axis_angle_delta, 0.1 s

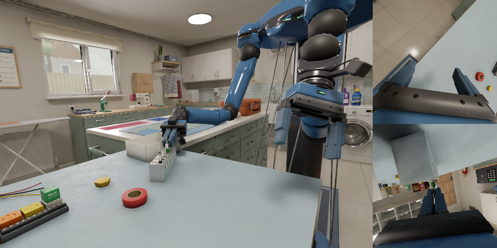R 652 117 91, 46 83 -31, -87 49 2, 9. L 442 459 143, 42 27 -87, 87 -39 30, 94. Camera 775 722 256, -30 -94 -17, -95 31 -4

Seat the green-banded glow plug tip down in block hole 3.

right position: 0.0 0.0 -0.9; rotation: -0.79 -0.58 0.20 0.2; gripper: 0.0
